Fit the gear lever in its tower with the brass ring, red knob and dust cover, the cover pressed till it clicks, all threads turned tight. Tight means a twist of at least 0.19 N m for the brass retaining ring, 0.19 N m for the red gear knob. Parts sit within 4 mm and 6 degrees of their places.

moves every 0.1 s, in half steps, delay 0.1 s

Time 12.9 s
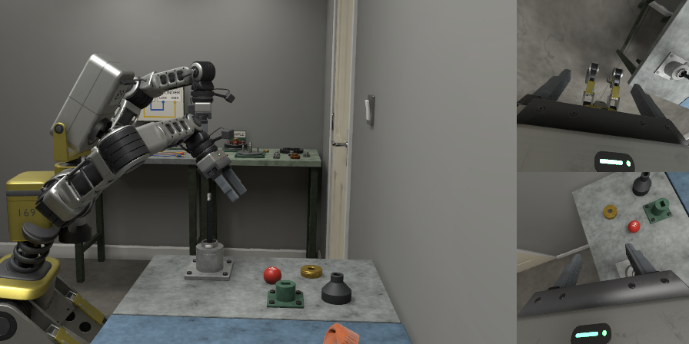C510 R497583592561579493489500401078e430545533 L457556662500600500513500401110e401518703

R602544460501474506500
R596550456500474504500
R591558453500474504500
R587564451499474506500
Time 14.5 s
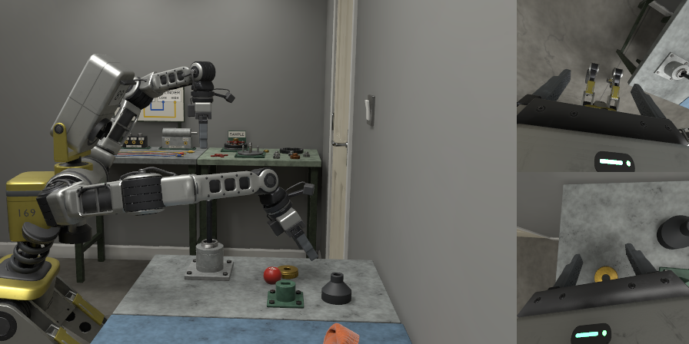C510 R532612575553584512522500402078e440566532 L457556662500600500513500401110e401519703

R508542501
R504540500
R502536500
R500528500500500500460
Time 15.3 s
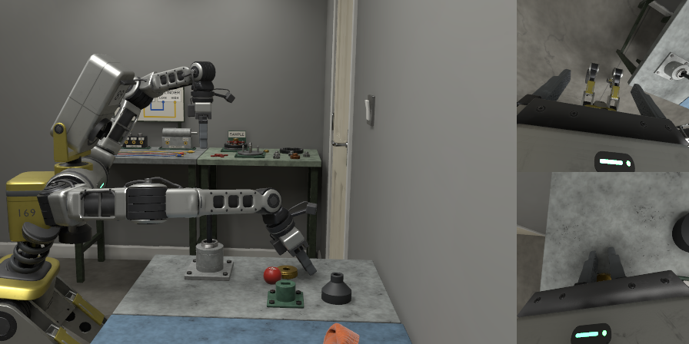C510 R533623576553584514525500403000e441570533 L457556662500600500513500401110e401519703

R500500500
hold
R500500500500500500540
R500500500500500500540
R500500500500500500540
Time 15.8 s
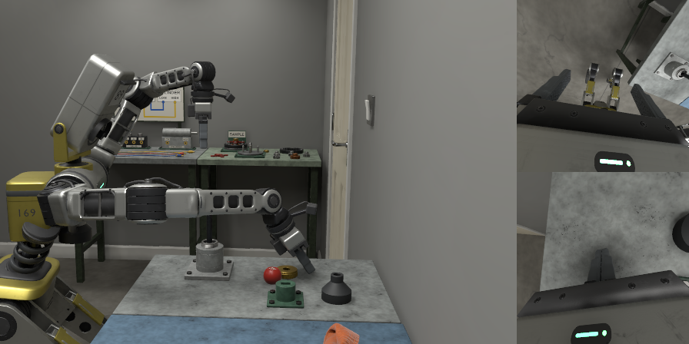C510 R533623576553584514525500403031e441570533 L457556662500600500513500401110e401519703

R500500500500500500540
R500500500500500500538
hold
R500498500
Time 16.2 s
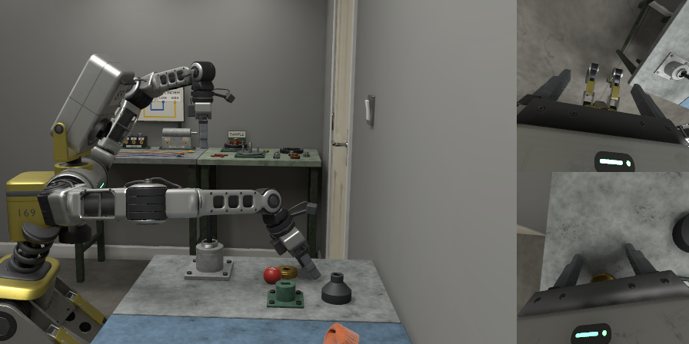C510 R533623576553584514525500403078e441570533 L457556662500600500513500401110e401519703

R500486500
R500470500
R500454500
R500444500
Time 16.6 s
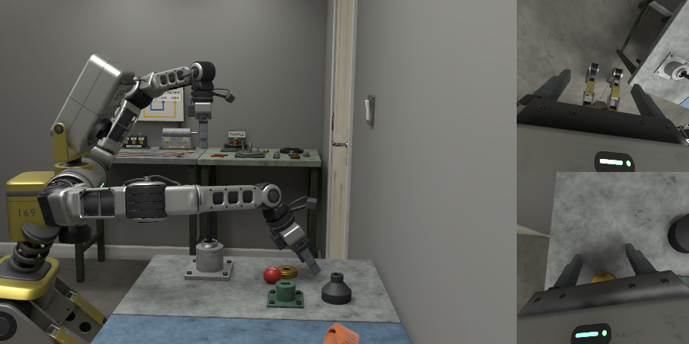C510 R533617576553584514525500403078e441568533 L457556662500600500513500401110e401519703

R500452500
R500468500
R500484500
hold
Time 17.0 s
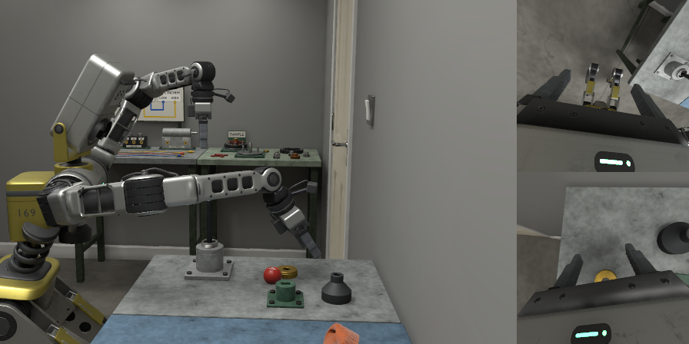C510 R533609576553584514525500403078e441566533 L457556662500600500513500401110e401519703

hold
hold
R482498500
R459498497e476488471
R441518493
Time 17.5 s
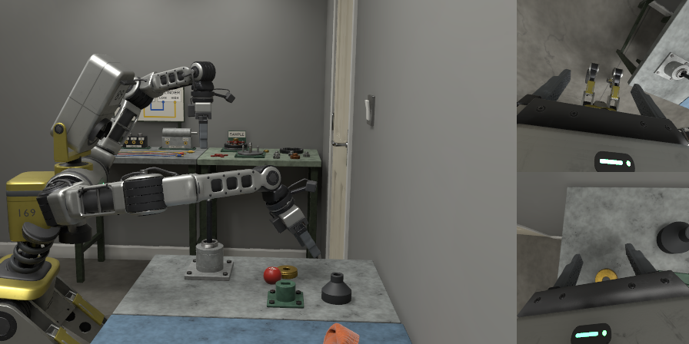C510 R530609576553584514525500403078e438564530 L457556662500600500513500401110e401519703

R433544494
R453554495
R482548500
R496540500
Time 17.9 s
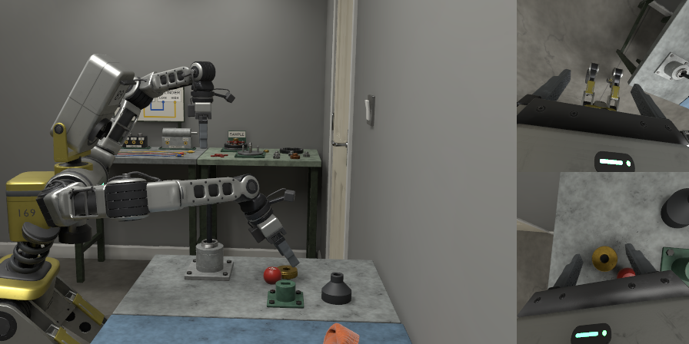C510 R519617575553584514525500403078e433567523 L457556662500600500513500401110e401519703

R500530500500500502460
R500516500500498500460
R500506500500496500460
R500502500500496500490
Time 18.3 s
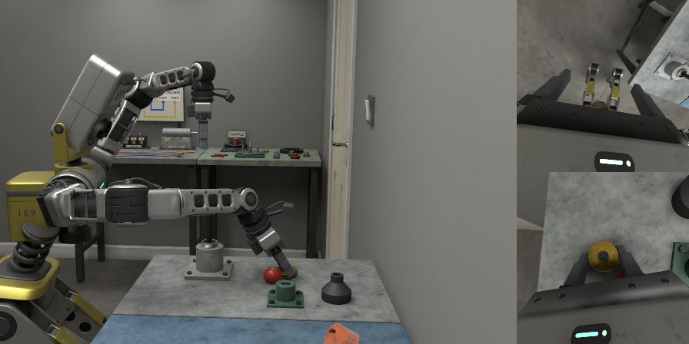C510 R519623575553584514526500403053e433569523 L457556662500600500513500401110e401519703

R500502500500498500490
R500502500500500500490
hold
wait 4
R500484500
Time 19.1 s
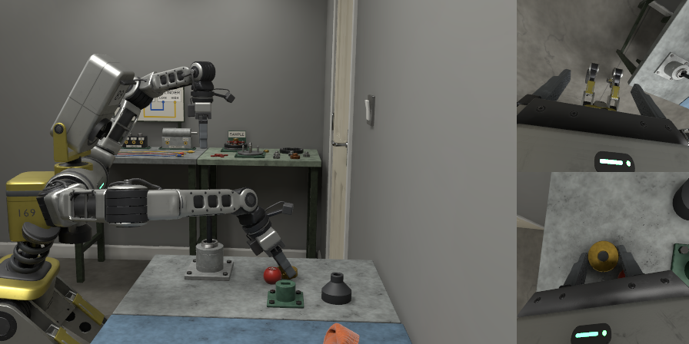C510 R519623575553584515527500404053e433569523 L457556662500600500513500401110e401519703

R498460500500494500500
R488424503500472500500
R472404503500446500500
R458400503500426500500
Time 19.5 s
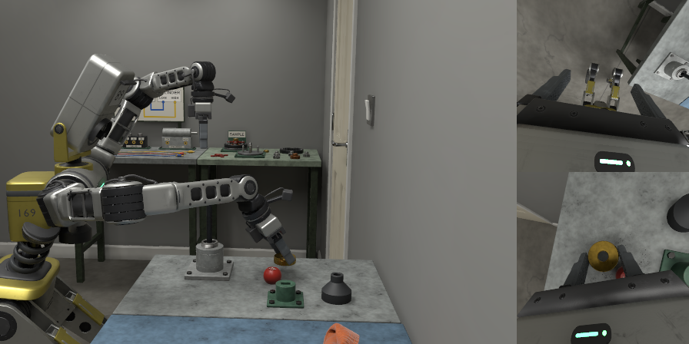C510 R515609575548584526547500412053e430567520 L457556662500600500513500401110e401519703

R448406506500412500500e482488488
R438408507500406500500e496484500
R430410508500402500500e508482513
R427412509502400500500e519476526
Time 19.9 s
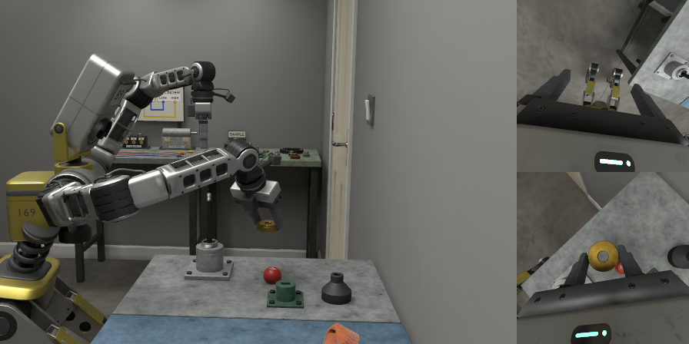C510 R500586577515584552596500472053e429564520 L457556662500600500513500401110e401518703

R423416509502400500500
R418418508500402500500
R416426506498404500500
R430446504500424500500e514466535
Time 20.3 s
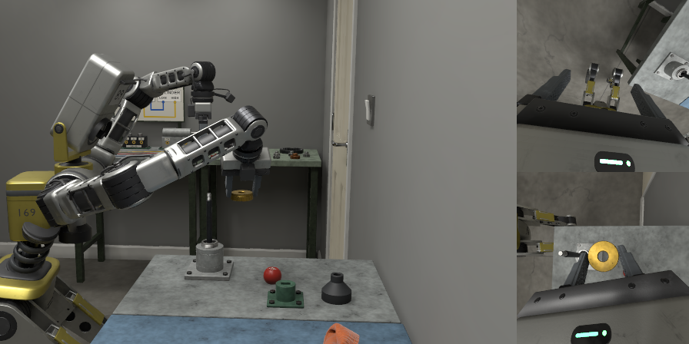C510 R483569578477584550590499543053e434557528 L457556662500600500513500401110e401518703

R450468504500448502500e495452523
R460480503498460502500e478438519
R462480502498464500500e470428522
R462482502500466500500e467426526
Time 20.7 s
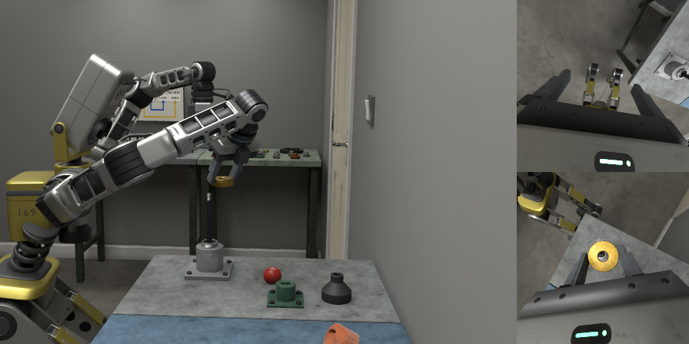C510 R474565579464584541575500566053e431544533 L457556662500600500513500401110e401518703

R466502500500472500500e471454513
R470526500500478500500e483490492
R482526498500488500500e494504487
R496514498500496500500
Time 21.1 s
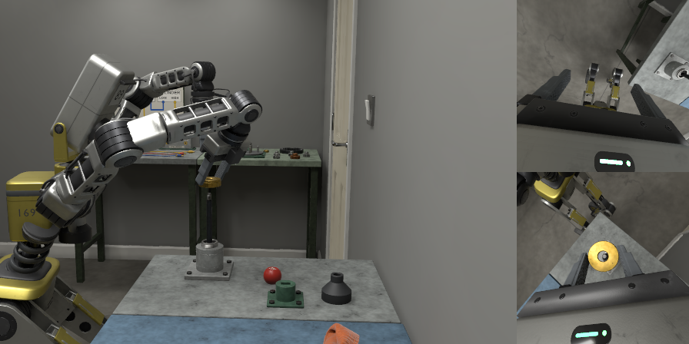C510 R468568579458584535563500577053e426539533 L457556662500600500513500401110e401518703

hold
hold
hold
R500514500
R500530502500498500500
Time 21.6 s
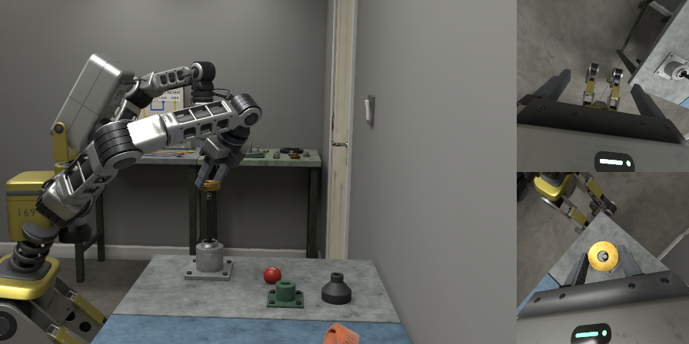C510 R468569579458584534563500578053e427540532 L457556662500600500513500401110e401518703

R500540500500486500500
R500544498500472500500
R500546500500462500500
R500546498500452500500e527510525
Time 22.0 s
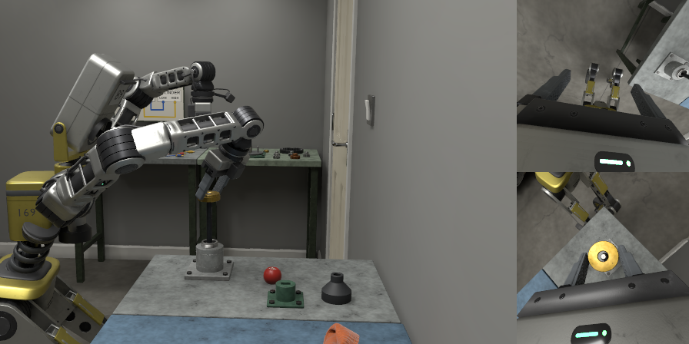C510 R468580579452584526547500588053e430544533 L457556662500600500513500401110e401518703

R500548498500436500500e530508535
R500552498500422500500e531504545
R500554496500416500500e527500545
R500552496500416500500e522504536
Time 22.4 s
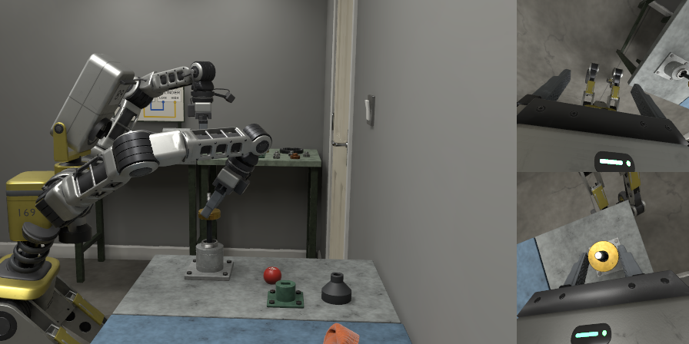C510 R468590578446584501501500600053e437545542 L457556662500600500513500401110e401518703

R500544498500428500500e517508524
R500534498500446500500e512508515
R500528498500472500500e507506505
R500524500500492500500
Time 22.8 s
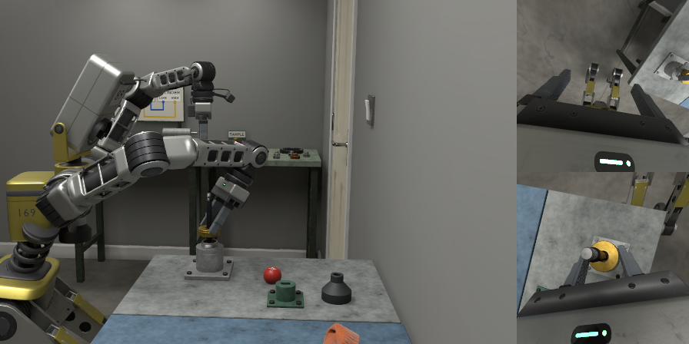C510 R468599577451584475454500589053e440546545 L457556662500600500513500401110e401518703

R500522500
R500518500
hold
R498502502
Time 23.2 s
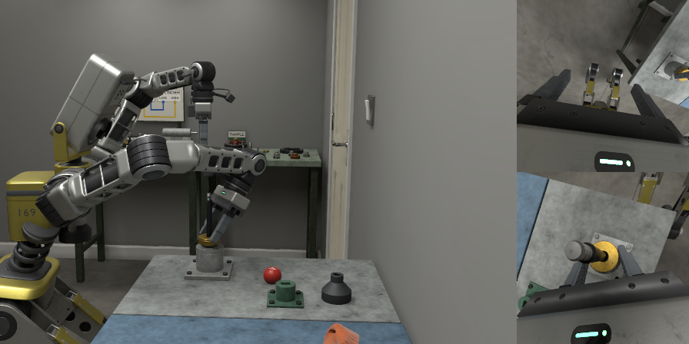C510 R468604577452584474453500588053e440548545 L457556662500600500513500401110e401518703

hold
hold
R498502502502528500504
R498502504502558500500
R498502504502582500500e484506464
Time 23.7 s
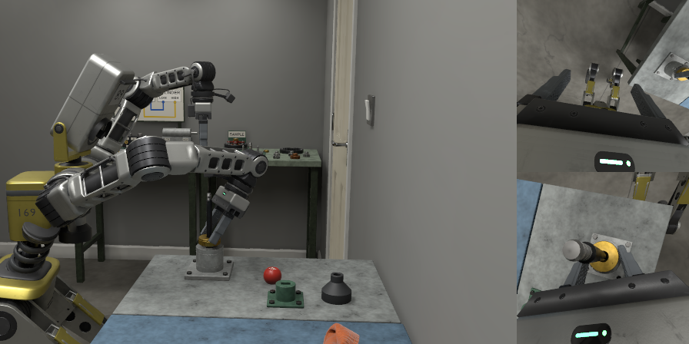C510 R468604578448584485473500596053e440549543 L457556662500600500513500401110e401518703

R498502504502600500500
R498502504500608500500
R500502504500610502500e452530415
R500502504502610502500e441544406
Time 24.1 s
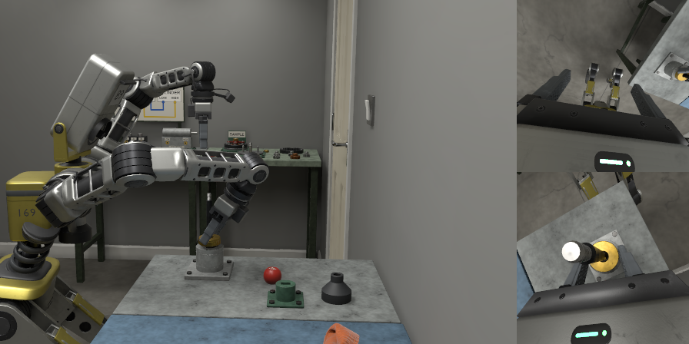C510 R468604579453584526549500587053e432552528 L457556662500600500513500401110e401518703

R502502502502608500500e429550408
R502502502500608500500
R502502500500610502500
R502502500502608500500
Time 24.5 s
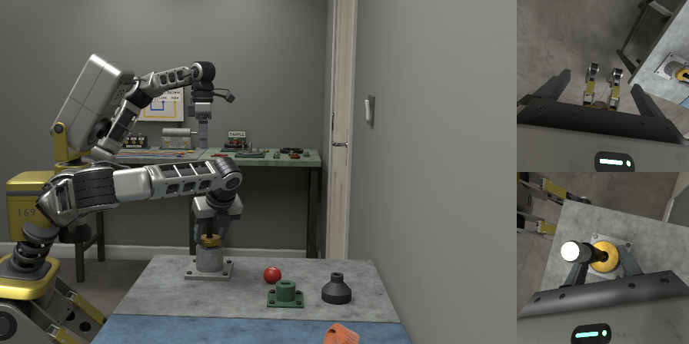C510 R469604579494584554599500512054e415561511 L457556662500600500513500401110e401518703

R502502498502604500500
R502502498500596502500
R500502496500590502500
R500502496500588502500
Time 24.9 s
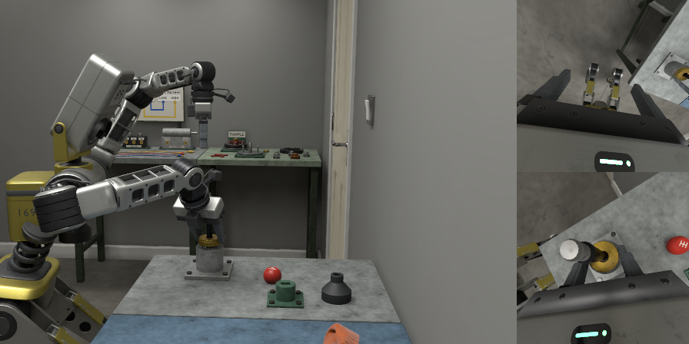C510 R470604579528584547587500450054e403568504 L457556662500600500513500401110e401518703

R498502496500586502500
R498502496500586502500
R498502496500586502500e533468520
R496502496500586502500
